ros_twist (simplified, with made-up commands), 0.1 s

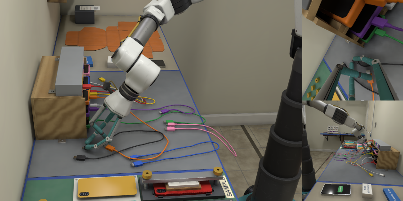R 741 -159 873, 55 -18 -82, -78 25 -58, 37, tips 0 53 154, 10 2 201, -10 2 201. Base. Camera 1068 762 1596, -44 -74 -50, -87 48 5

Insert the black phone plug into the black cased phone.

twist: {linear: {x: 0.002, y: -0.004, z: -0.014}, angular: {x: 0.00, y: 0.00, z: 0.00}}
gripper: {position: 0.043}
thumb: {thumb_x: 0.000, thumb_y: 0.000, thumb_z: 0.000}
index: {index_x: 0.013, index_y: 0.017, index_z: 0.003}
middle: {middle_x: -0.016, middle_y: 0.016, middle_z: 0.003}
cmd_vel: {linear: {x: 0.000, y: 0.000}, angular: {z: 0.00}}
